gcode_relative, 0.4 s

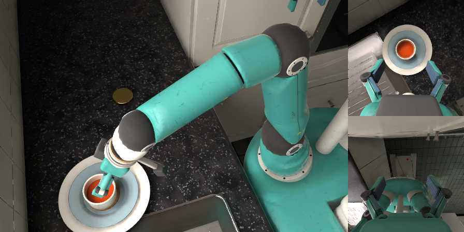R 430 -61 233, 0 0 -100, 0 -100 0, 96. L 76 657 177, 21 37 -91, 87 -50 0, 96. Camera -282 608 859, 55 -18 -81, -30 -95 1

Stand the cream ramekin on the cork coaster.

T2 G91 G1 X0.1 Y-1.3 Z2.6
